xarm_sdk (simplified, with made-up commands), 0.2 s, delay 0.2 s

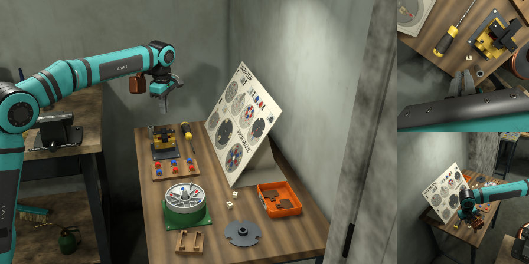R 551 583 110, 0 0 -100, -39 -92 0, 8. Camera 748 -791 826, -4 86 -51, 100 4 -2
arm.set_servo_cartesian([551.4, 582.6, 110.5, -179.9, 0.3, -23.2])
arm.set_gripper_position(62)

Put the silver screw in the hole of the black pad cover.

arm.set_servo_cartesian([533.3, 480.8, 118.4, -179.8, 0.3, -17.9])
arm.set_gripper_position(0)
